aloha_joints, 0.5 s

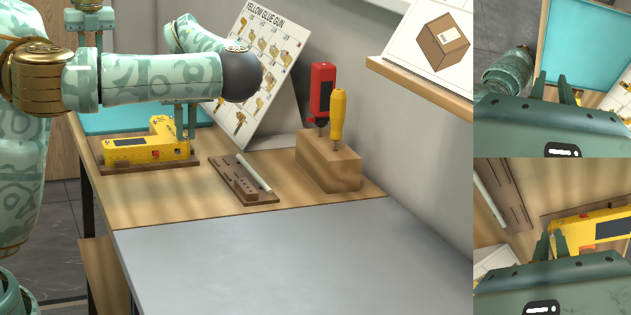R joints 105 28 -89 108 -126 110 -27, 488 -81 67, 0 0 -100, -95 32 0, 14. L joints 113 61 -78 124 -124 128 90, 443 259 160, 0 0 -100, 94 -33 0, 25. Torso joints 179. Base. Camera -347 -1388 616, 56 75 -36, 81 -59 2
[1.965, 1.060, -1.363, 2.162, -2.159, 2.241, 1.565, 0.22, 1.841, 0.483, -1.552, 1.887, -2.205, 1.927, -0.463, 0.13, 0.179, 0.000, 0.000, 0.000]

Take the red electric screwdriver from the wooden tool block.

[1.965, 1.060, -1.363, 2.162, -2.160, 2.241, 1.565, 0.22, 1.924, 0.478, -1.572, 1.855, -2.152, 1.970, -0.611, 0.13, 0.179, 0.000, 0.000, 0.000]
